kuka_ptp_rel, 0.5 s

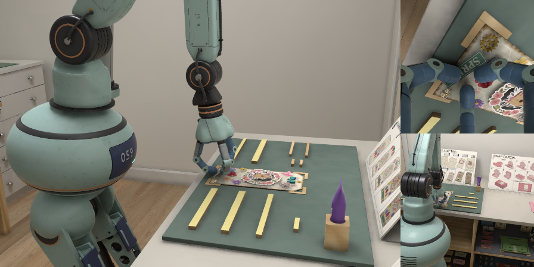R joints -1 34 139 2 -8 -6, 338 8 21, 16 0 -99, 98 9 15, 17, tips 0 -17 133, 15 8 133, -14 8 133. Torso joints 303. Base. Camera 588 -985 446, -28 91 -30, 96 28 -2

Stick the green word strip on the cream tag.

PTP_REL {A1 -0.34, A2 0.00, A3 0.04, A4 0.64, A5 -0.03, A6 -0.31}
GRIP(8.7)
SET_thumb({thumb_x 0.0, thumb_y 0.4, thumb_z -1.2})
SET_index({index_x -1.4, index_y -0.3, index_z -1.9})
SET_middle({middle_x 1.9, middle_y -1.2, middle_z -2.1})
